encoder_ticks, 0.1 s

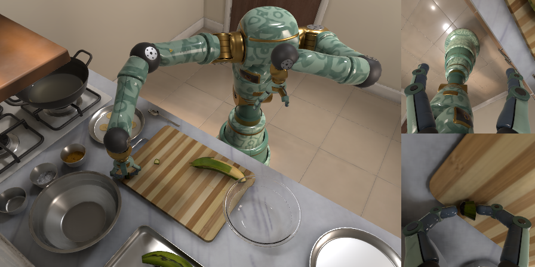R joints -42 118 10 66 -53 64 67, 370 -502 19, 0 0 -100, -9 100 0, 18, tips 0 -16 84, 0 13 85. L joints 108 9 -74 103 -73 104 9, 297 -60 182, 0 0 -100, 0 -100 0, 83, tips 0 50 96, 0 -49 97. Torso joints 364. Camera 901 -386 812, -64 12 -76, 17 99 2
1568,3385,2162,2800,1440,2778,2806,18,0,-16,84,0,13,85,3277,2149,1203,3225,1221,3228,2145,83,0,50,96,0,-49,97,364

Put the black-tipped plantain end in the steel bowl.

1568,3385,2162,2800,1440,2778,2806,10,0,-12,84,0,8,85,3277,2149,1203,3225,1221,3228,2145,83,0,50,96,0,-49,97,364
